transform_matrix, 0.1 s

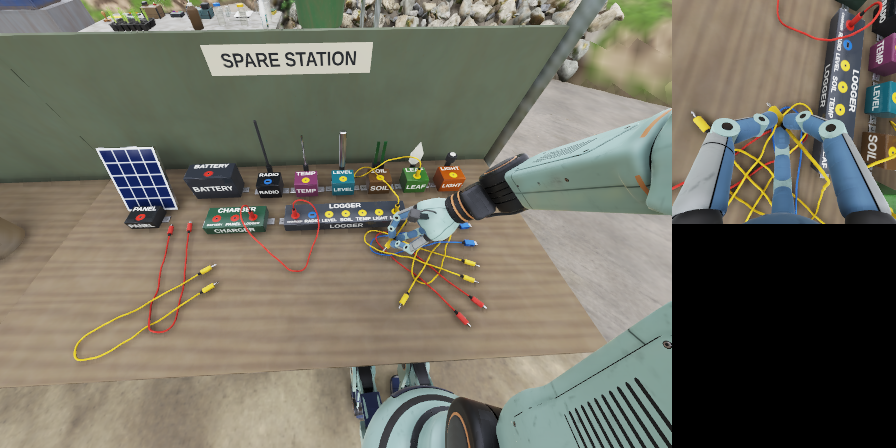R 344 44 115, 13 57 -81, 97 -25 -3, 8, tips 0 -17 146, 9 2 144, -8 2 144. Base. Head -3 54. Camera 57 206 581, 58 -3 -81, -5 -100 0
matrix: 0.222 0.967 0.127 0.344 0.782 -0.254 0.570 0.044 0.583 -0.027 -0.812 0.115; gripper: 0.008; thumb: 0.000 -0.017 0.146; index: 0.009 0.002 0.144; middle: -0.008 0.002 0.144
base: 0.000 0.000 0.000
head: -0.050 0.949

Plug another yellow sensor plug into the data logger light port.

matrix: -0.008 0.963 0.270 0.369 0.826 -0.146 0.545 0.045 0.564 0.228 -0.794 0.127; gripper: 0.000; thumb: 0.000 -0.016 0.146; index: -0.002 0.002 0.139; middle: 0.002 0.001 0.139
head: -0.052 0.947
